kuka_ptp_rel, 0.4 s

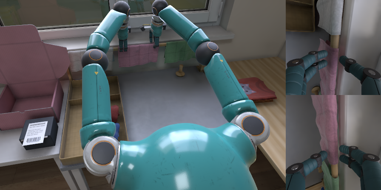R joints 144 33 -73 34 81 -92 33, 747 -79 231, 41 -2 -91, 91 -1 41, 24, tips 0 -21 146, 12 20 146, -12 20 147. L joints 149 36 -92 36 -81 86 32, 748 95 231, 41 1 -91, 91 0 41, 24, tips 0 21 146, 12 -20 146, -12 -20 147. Torso joints 263. Base. Camera -224 179 721, 74 -15 -65, -20 -98 0

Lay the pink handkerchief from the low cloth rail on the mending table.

R: PTP_REL {A1 -0.18, A2 -0.16, A3 -0.01, A4 -0.30, A5 -0.07, A6 0.23, A7 -0.16}
R: GRIP(24.2)
L: PTP_REL {A1 -0.28, A2 -0.27, A3 -0.02, A4 -0.39, A5 -0.05, A6 -0.23, A7 -0.15}
L: GRIP(24.2)
